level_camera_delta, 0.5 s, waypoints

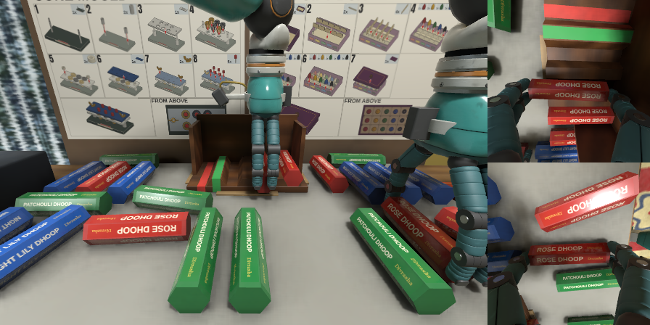R 211 156 212, 0 100 0, -8 0 -100, 112, tips 0 -64 146, 12 65 147, -12 65 147. L 34 139 368, 0 100 6, 2 -6 100, 114, tips 0 67 146, 12 -65 147, -12 -65 147. Base. Head 0 21. Camera 195, 0 35 94, 100 0 0

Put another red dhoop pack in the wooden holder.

R500498500500500499483t500511502i500490502m500491502 L500478508541500499504t500502500i500499500m500499500 B500500500 E500499
